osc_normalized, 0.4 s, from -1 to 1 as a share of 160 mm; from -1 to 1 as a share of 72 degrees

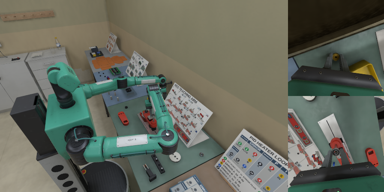R 557 -47 969, 0 -2 -100, -97 26 0, 27. L 856 272 817, 17 -10 -98, -50 -86 0, 22. Base. Camera 183 -775 1713, 32 75 -58, 91 -42 -4

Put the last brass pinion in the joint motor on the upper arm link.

[-0.006, 0.000, -0.047, 0.000, 0.000, 0.000, 0.99, 0.000, 0.000, 0.000, 0.000, 0.000, 0.000, 1.00, 0.000, 0.000, 0.000]
